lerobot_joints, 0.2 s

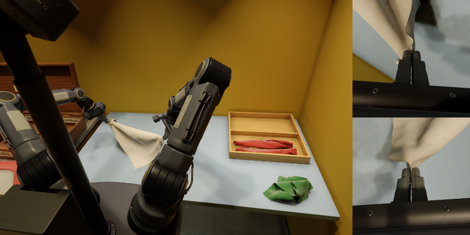R joints 10 39 18 105 -24 29 -106, 492 -101 936, 16 35 -92, 76 56 34, 2. L joints 45 54 51 82 -41 49 -159, 587 254 938, 25 -42 -87, -15 87 -46, 2. Torso joints 564. Base. Camera -360 -339 1634, 81 17 -56, 16 -98 -7
{"right_j1.pos": 9.6, "right_j2.pos": 39.0, "right_j3.pos": 18.4, "right_j4.pos": 105.5, "right_j5.pos": -23.8, "right_j6.pos": 29.5, "right_j7.pos": -105.9, "right_grip.pos": 2, "left_j1.pos": 45.4, "left_j2.pos": 54.0, "left_j3.pos": 51.3, "left_j4.pos": 82.1, "left_j5.pos": -41.4, "left_j6.pos": 49.4, "left_j7.pos": -158.9, "left_grip.pos": 2, "t1.pos": 564.0, "forward.pos": 0.0, "left.pos": 0.0, "turn_left.pos": 0.0}

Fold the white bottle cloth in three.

{"right_j1.pos": 10.7, "right_j2.pos": 43.0, "right_j3.pos": 18.0, "right_j4.pos": 101.8, "right_j5.pos": -24.6, "right_j6.pos": 28.4, "right_j7.pos": -107.4, "right_grip.pos": 0, "left_j1.pos": 43.4, "left_j2.pos": 57.0, "left_j3.pos": 49.5, "left_j4.pos": 80.0, "left_j5.pos": -43.9, "left_j6.pos": 46.1, "left_j7.pos": -159.2, "left_grip.pos": 0, "t1.pos": 564.0, "forward.pos": 0.0, "left.pos": 0.1, "turn_left.pos": 0.0}
